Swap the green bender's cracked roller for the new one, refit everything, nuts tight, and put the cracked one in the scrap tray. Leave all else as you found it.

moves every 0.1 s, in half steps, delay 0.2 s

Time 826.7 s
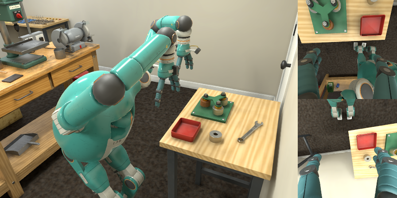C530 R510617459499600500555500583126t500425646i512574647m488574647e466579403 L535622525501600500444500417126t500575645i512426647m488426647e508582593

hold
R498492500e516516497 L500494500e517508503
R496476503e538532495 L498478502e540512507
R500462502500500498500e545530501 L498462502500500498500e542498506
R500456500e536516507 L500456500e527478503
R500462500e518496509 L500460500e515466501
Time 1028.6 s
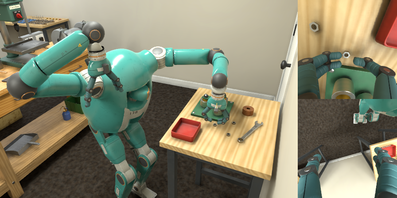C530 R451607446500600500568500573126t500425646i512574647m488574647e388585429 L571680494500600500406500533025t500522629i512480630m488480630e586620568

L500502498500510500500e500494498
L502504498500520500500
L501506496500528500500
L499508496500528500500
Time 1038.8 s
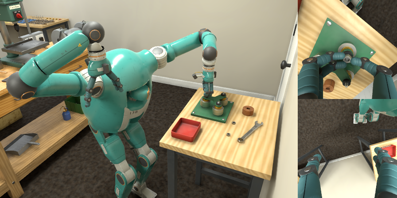C530 R451607446500600500568500573126t500425646i512574647m488574647e388584429 L568663536500600500491500600010t500516630i512487630m488491630e577603611

L498500498500380498500t500503499i500497500m500492500
L500500500502382498500e500496500
L502500500502382498500t500500499i500499501
L502500498500380498500t500499500
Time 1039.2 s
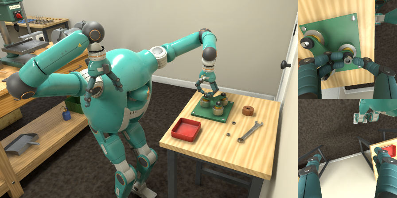C530 R451607446500600500568500573126t500425646i512574647m488574647e388584429 L568663536500600500419500559020t500520630i512482630m488484630e577603610

L500500500500380498500
L500500500500382500500e498494498
L500500500500382500500
L500498500502382498500
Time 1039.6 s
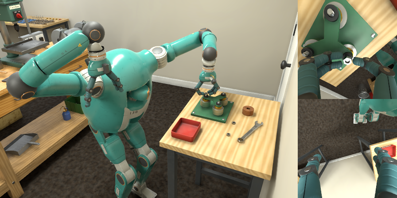C530 R451607446500600500568500573126t500425646i512574647m488574647e388584429 L568663536500600500403500474021t500520629i512482631m488482630e577603610

L500500500502382498500
L500500500500382498500
L500500500500380498500e496492503
L500500500502380498500
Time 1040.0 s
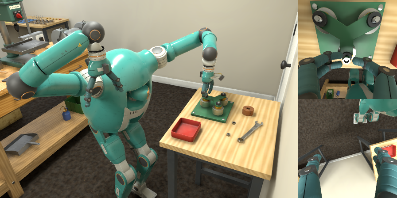C530 R451607446500600500568500573126t500425646i512574647m488574647e388584429 L568663535500600500459500409021t500520630i512482631m488482630e577602610

L500500500502382500500
L502500500500382500500
L502500502500382498500
L500500502502382498500
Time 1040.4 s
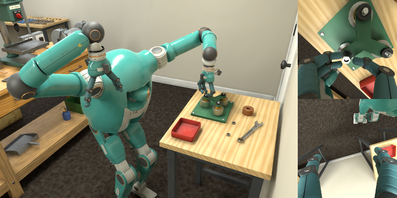C530 R451607446500600500568500573126t500425646i512574647m488574647e388585429 L568663536500600500545500410021t500520630i512482631m488481630e577601610

L498500500502382498500e500494498
L500500498502382498500
L500498500500382498500
L500502502500380500500
